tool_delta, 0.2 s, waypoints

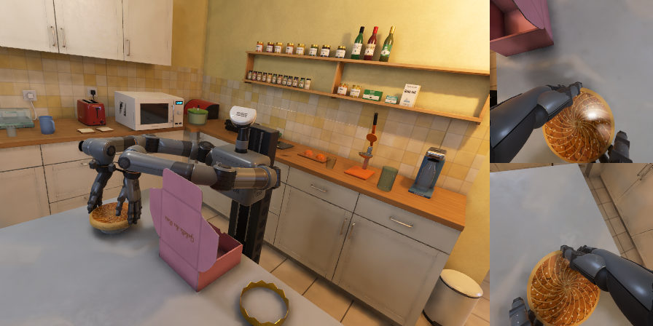R -466 573 909, 62 77 -16, -76 64 9, 39, tips 71 87 86, 33 138 102, 6 147 108, -21 137 104. L -441 569 904, -69 72 11, -68 -69 25, 38, tips 71 -87 86, 33 -137 103, 6 -146 108, -21 -137 105. Base. Camera 677, 4 34 94, 99 -13 0

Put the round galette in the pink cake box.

R501495503501500500496t500500500i500496503m500497503r500499502 L500503503499500500498t500500500i500500499m500502502r500501501 B500500500
